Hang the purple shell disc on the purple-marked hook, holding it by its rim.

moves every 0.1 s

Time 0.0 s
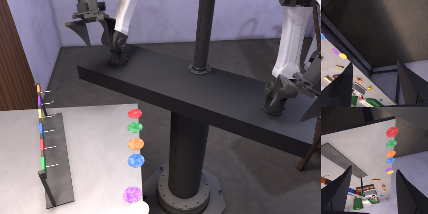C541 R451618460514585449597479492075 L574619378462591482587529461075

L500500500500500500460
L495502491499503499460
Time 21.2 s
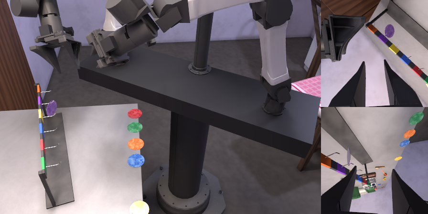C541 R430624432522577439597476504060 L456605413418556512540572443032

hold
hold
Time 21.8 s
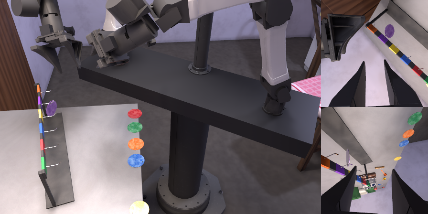C541 R431624432522577440597475503060 L456605413418556512540572443032

hold
hold
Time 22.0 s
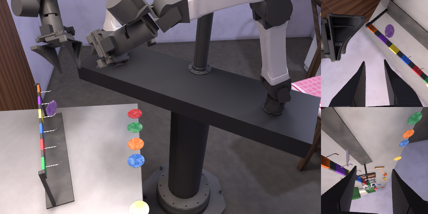C541 R431624432522577440597475503060 L456605413418556512540572443032

done
